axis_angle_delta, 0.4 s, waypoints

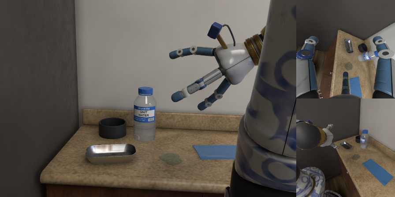R 313 -115 1140, 77 37 -52, 49 -87 10, 142, tips 0 -82 147, 71 41 147, -71 41 147. Camera -53 336 1250, 71 -66 -24, -67 -74 3

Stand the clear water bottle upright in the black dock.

position: 1.5 -0.8 -0.4; rotation: 0.13 0.41 -0.90 3.3
